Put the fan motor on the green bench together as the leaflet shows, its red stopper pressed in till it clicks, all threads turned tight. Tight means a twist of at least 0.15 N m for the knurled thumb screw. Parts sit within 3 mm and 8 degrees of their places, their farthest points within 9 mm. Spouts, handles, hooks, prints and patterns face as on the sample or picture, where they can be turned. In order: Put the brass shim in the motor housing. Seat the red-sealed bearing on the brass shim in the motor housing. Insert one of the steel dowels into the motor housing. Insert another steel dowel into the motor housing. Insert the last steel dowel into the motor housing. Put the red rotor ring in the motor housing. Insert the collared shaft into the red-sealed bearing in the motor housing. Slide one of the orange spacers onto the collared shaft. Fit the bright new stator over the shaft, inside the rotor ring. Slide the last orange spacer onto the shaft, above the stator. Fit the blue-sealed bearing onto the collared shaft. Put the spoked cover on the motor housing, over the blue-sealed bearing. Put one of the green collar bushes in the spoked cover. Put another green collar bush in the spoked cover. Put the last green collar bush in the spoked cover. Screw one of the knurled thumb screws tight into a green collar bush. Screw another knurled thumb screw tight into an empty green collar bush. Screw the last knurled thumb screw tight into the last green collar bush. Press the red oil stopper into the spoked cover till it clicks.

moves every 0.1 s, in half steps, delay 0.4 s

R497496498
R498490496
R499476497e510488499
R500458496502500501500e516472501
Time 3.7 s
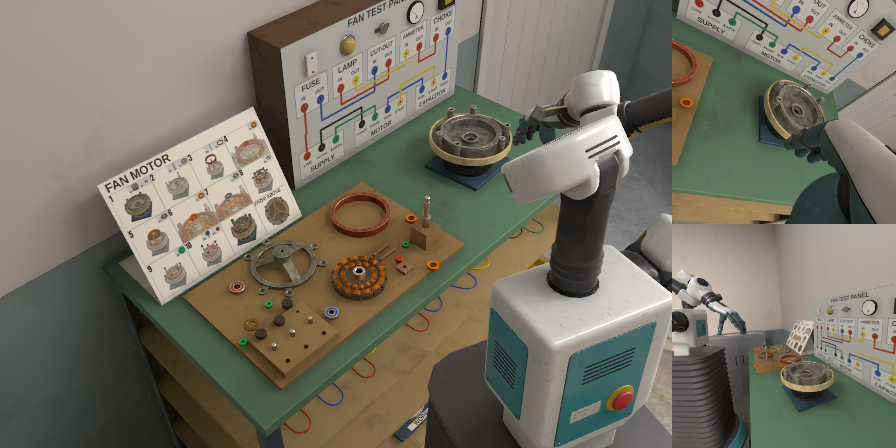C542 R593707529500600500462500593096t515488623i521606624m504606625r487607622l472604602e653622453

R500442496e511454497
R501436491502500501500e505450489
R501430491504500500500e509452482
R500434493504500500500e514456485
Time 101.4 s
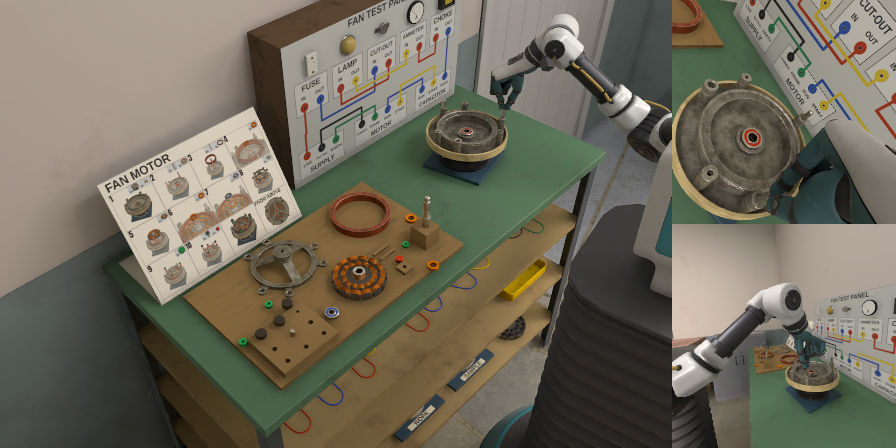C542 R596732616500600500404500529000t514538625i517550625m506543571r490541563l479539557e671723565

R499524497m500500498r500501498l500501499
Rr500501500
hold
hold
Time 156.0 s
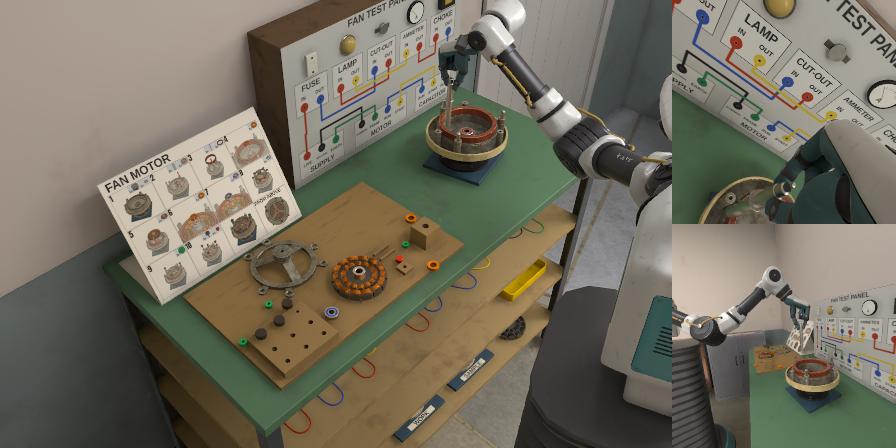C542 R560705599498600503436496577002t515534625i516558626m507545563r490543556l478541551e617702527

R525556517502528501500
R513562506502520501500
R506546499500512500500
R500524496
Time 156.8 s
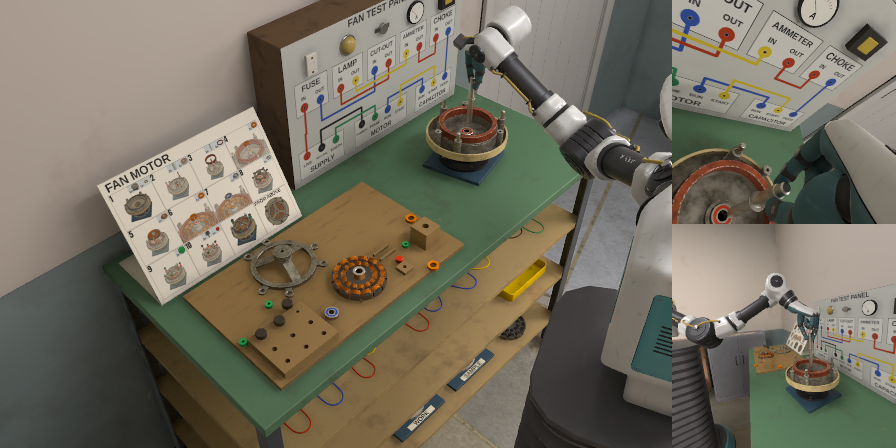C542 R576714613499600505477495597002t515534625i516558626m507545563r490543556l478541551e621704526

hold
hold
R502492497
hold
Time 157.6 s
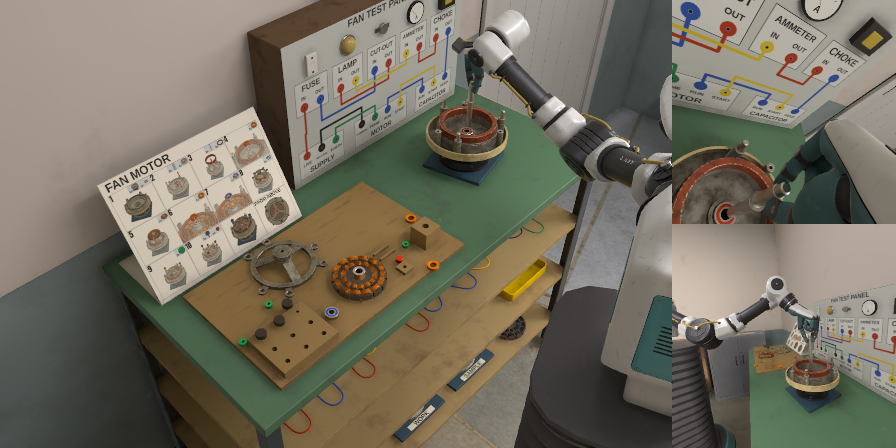C542 R575716613499600505477495597002t515534625i516558626m507545563r490543556l478541551e621704526

R500508493
R499506494
hold
R500498496
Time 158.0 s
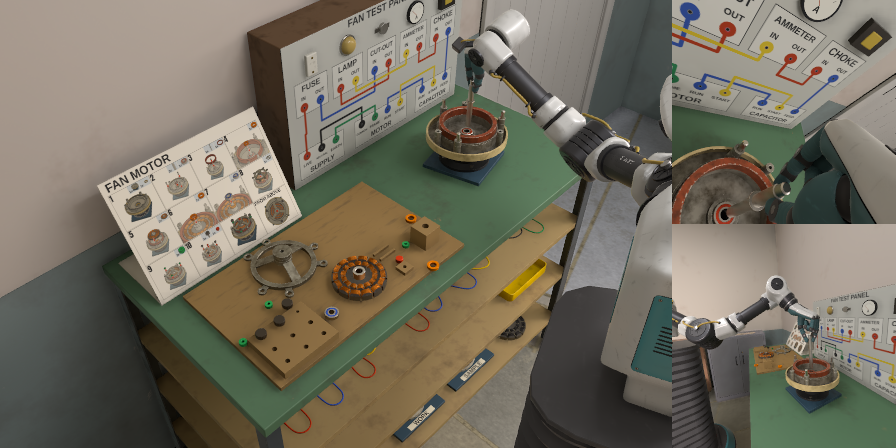C542 R575716613499600505477495597002t515534625i516558626m507545563r490543556l478541551e621704526

hold
hold
hold
R502496497
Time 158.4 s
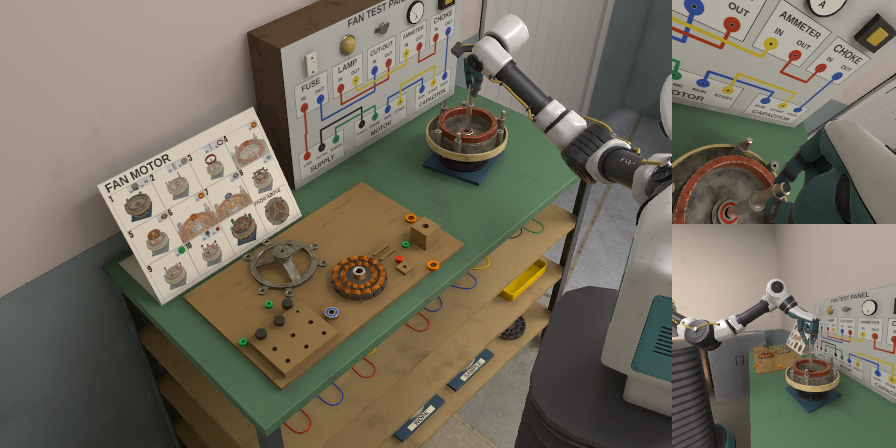C542 R575718613499600505477495597002t515534625i516558626m507545563r490543556l478541551e621706525

R501502498
R501506498
R501506498
R501506498
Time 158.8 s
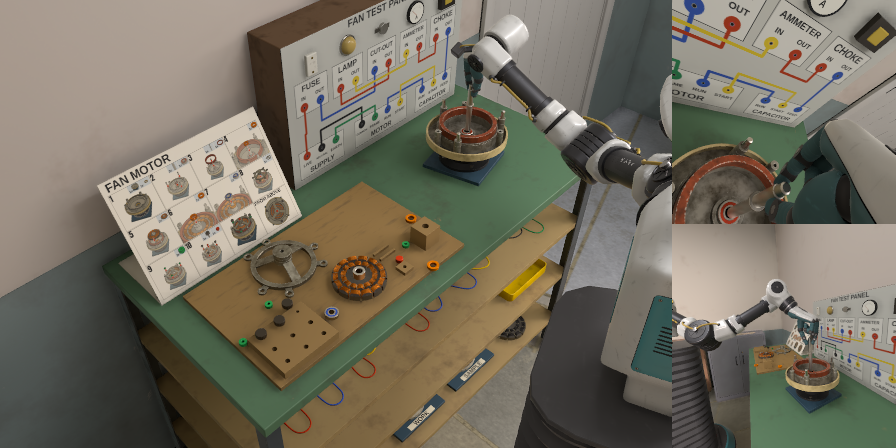C542 R575718613499600505477495597002t515534625i516558626m507545563r490543556l478541551e621706525

R501506498
R502512497
R502514497
R501516498500500500500
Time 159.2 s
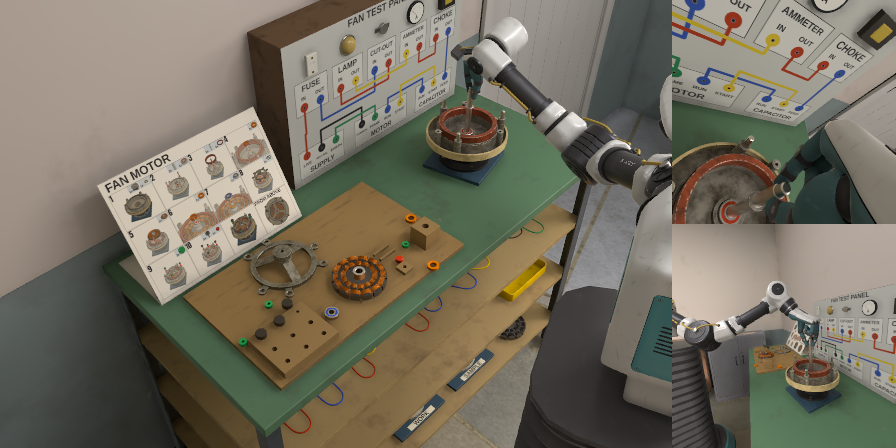C542 R575720613499600505477495597002t515534625i516558626m507545563r490543556l478541551e622706525

R499520497
R499524497
R499494497500500500500
R499492497498500499500
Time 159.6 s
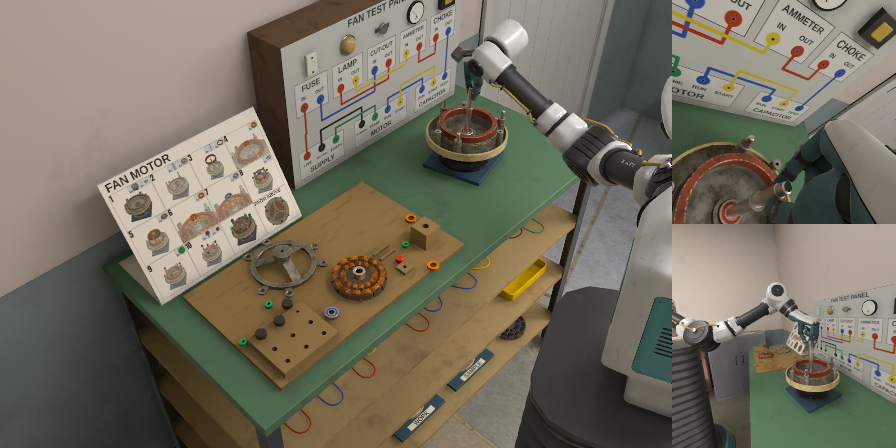C542 R575721613499600505477495597002t515535624i516558626m507545563r490543556l478541551e622706525

hold
hold
hold
hold
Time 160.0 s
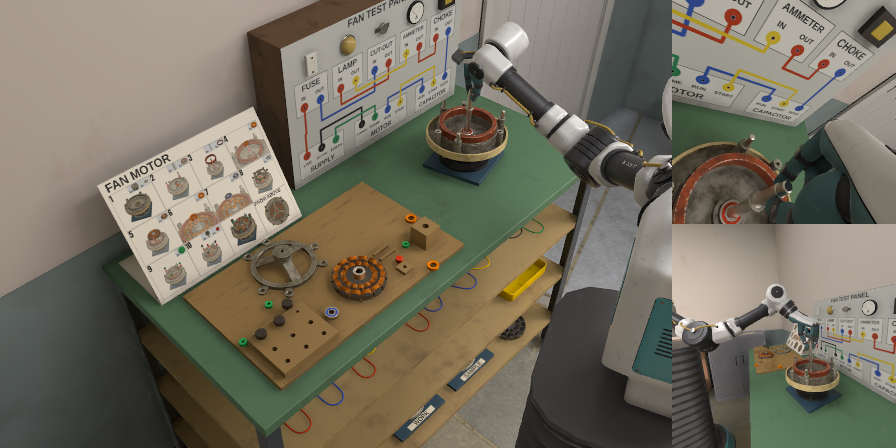C542 R575722613498600506477494597002t515535624i516558626m507545563r490543556l478541551e622707525

Rt503515495i502486495
R501500494t503519493i503481493
R501506494t503520492
R502510497i504479492
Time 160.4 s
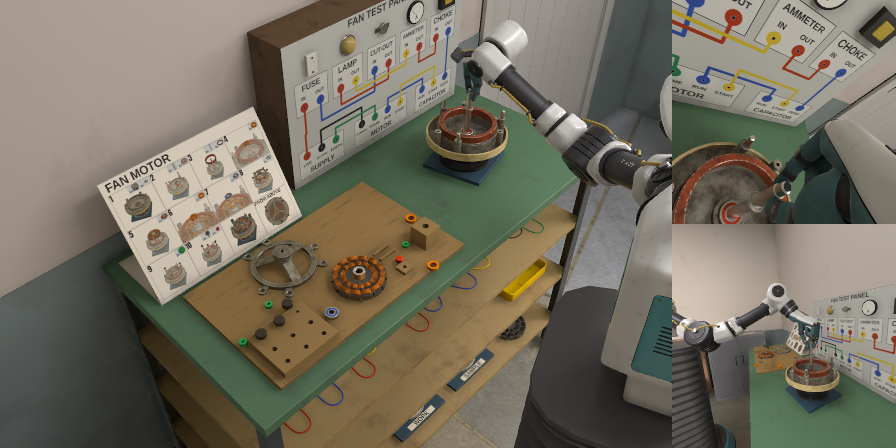C542 R575721614499600505477495597002t515534624i516558626m507545563r490543556l478541551e622707525

R502514497498500499500
R500518496
R499522497
R499524497
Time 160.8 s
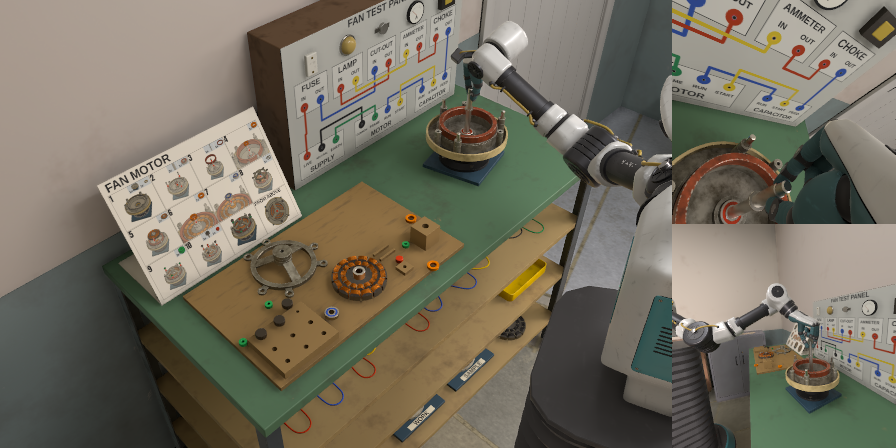C542 R575722613499600506477494597001t515536624i516558626m507545563r490543556l478541551e623707525

R500526496t504519493i498479491l500501500
R499492497498500499500
Rt507519493
hold
